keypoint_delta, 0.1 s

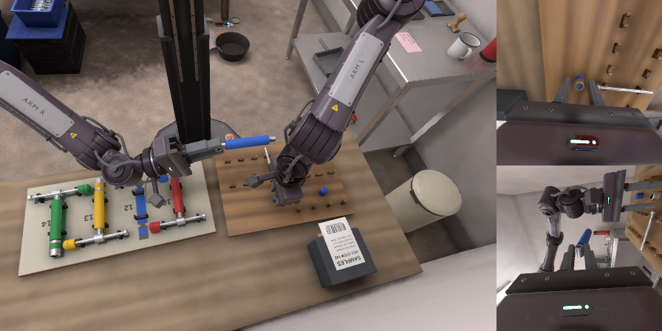R -12 511 322, 95 -21 23, 20 98 5, 17. L 153 674 282, 0 100 0, -24 0 97, 33. Base. Camera 1522, 10 87 48, 99 -11 0

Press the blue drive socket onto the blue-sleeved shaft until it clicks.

R500500500503516501497483499 L500501501508500468493500532 B500500500
